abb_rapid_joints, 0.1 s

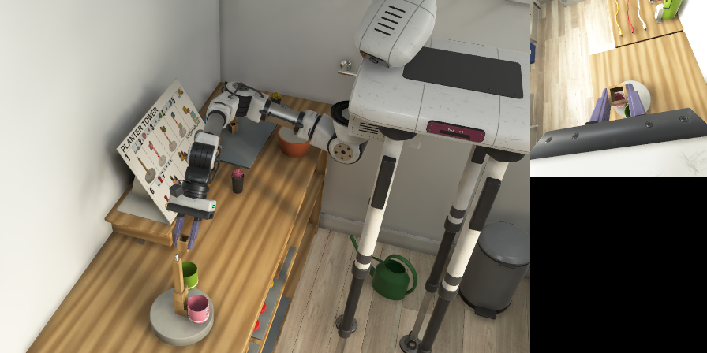R joints 5 101 -79 104 -84 58 12, 565 502 1094, 0 64 -76, 100 0 -1, 27. Torso joints 653. Base. Camera 129 1384 2164, 19 -73 -66, -96 -29 4
MoveAbsJ [5.3,100.9,-79.1,103.5,-84.3,58.3,12.2], vmax, fine, tool0;
g_MoveTo 27.3;
Set_torso [652.8];
Set_base [0.0,0.0,0.0];

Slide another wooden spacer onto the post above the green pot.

MoveAbsJ [3.5,99.8,-80.3,99.9,-84.9,57.7,9.6], vmax, fine, tool0;
g_MoveTo 0.0;
